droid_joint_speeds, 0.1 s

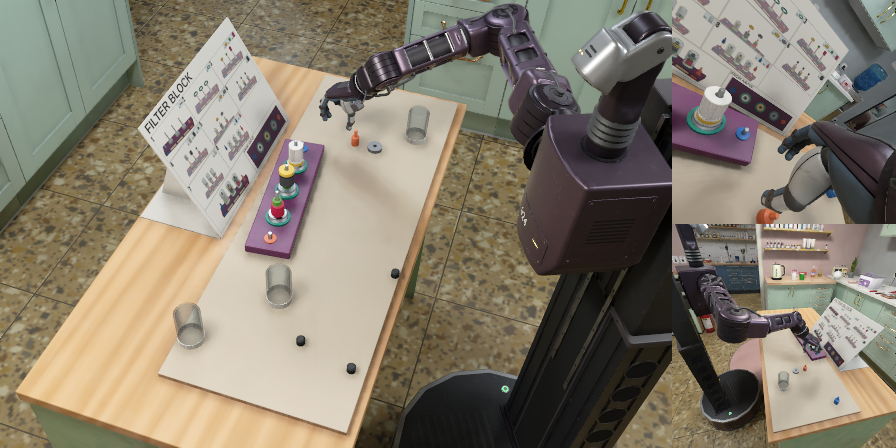R joints 103 101 -119 110 -136 59 -111, 356 -528 104, -1 -3 -100, 73 -69 1, 46, tips 12 10 105, 20 69 106, 5 68 106, -8 34 55, -18 32 50. Torso joints 684. Base. Camera 562 749 1168, -11 -67 -74, -99 13 4

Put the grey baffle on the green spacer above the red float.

[0.14, 0.47, -0.20, 0.43, -0.31, 0.47, 0.56, 0.42, 0.000, 0.000, 0.000, 0.000, 0.000, 0.000, 0.000, 0.000, 0.000, 0.000, 0.000, 0.000, 0.000, 0.000, 0.000, 0.004, 0.000, 0.000, 0.00]
